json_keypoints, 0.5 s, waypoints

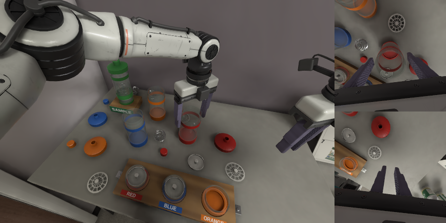R 369 -310 178, 0 0 -100, 26 -97 0, 25. L 509 -64 119, 0 0 -100, 50 -87 0, 100. Base. Head 3 45. Camera 151 4 513, 70 4 -71, 5 -100 0
{"right": {"points": [369.4, -309.5, 298.2, 363.5, -288.4, 178.2, 375.1, -331.5, 178.3]}, "left": {"points": [509.5, -64.0, 239.3, 538.8, -116.0, 119.1, 478.9, -11.8, 119.5]}, "base": [0.0, 0.0, 0.000], "head": [0.053, 0.790]}

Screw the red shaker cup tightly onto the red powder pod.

{"right": {"points": [369.3, -309.6, 298.2, 363.4, -288.5, 178.2, 375.0, -331.5, 178.3]}, "left": {"points": [509.3, -63.8, 237.5, 529.5, -99.9, 117.5, 488.1, -27.8, 117.6]}, "base": [-0.1, 0.0, 0.000]}
